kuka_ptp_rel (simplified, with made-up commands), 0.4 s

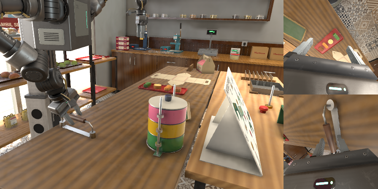R joints 87 98 -147 134 -18 -13 -55, 204 -373 67, 22 45 -87, -39 -78 -50, 42. L joints 140 34 -129 126 -61 29 -170, 429 259 375, 0 0 -100, -26 97 0, 110. Torso joints 859. Camera 505 -1145 436, -4 95 -31, 100 5 3

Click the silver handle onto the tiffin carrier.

R: PTP_REL {A1 -6.61, A2 -5.58, A3 0.38, A4 -1.25, A5 8.03, A6 -1.47, A7 -0.38}
L: PTP_REL {A1 0.11, A2 0.01, A3 0.06, A4 0.12, A5 -0.01, A6 0.05, A7 0.12}
